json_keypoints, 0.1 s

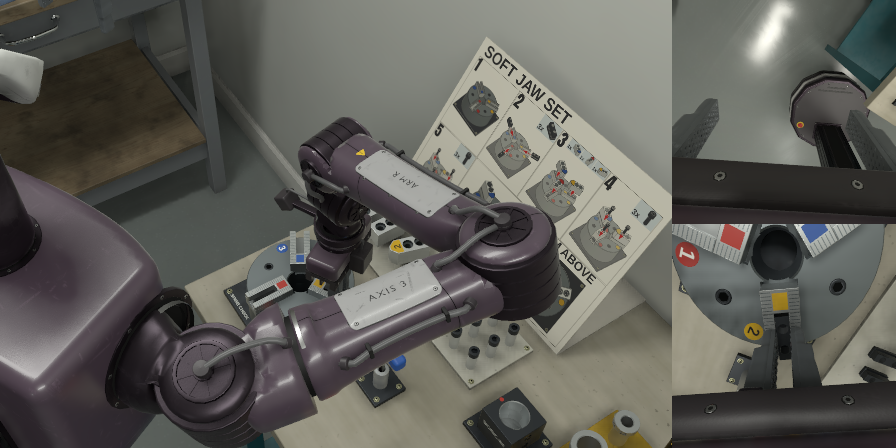R 418 -156 965, 0 0 -100, 100 5 0, 11. L 495 347 1214, 0 0 -100, 0 -100 0, 110. Base. Camera -191 -500 1973, 55 31 -78, 51 -86 1
{"right": {"points": [418.1, -155.7, 1085.1, 402.6, -156.9, 965.1, 433.4, -155.4, 965.1]}, "left": {"points": [495.5, 346.6, 1333.6, 495.3, 281.5, 1213.7, 495.3, 411.5, 1213.6]}, "base": [0.0, 0.0, 0.000]}

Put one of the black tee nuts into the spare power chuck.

{"right": {"points": [417.8, -153.3, 1085.5, 407.7, -154.1, 965.5, 427.7, -153.1, 965.5]}, "left": {"points": [495.3, 346.4, 1333.8, 495.2, 281.3, 1213.8, 495.2, 411.3, 1213.7]}}
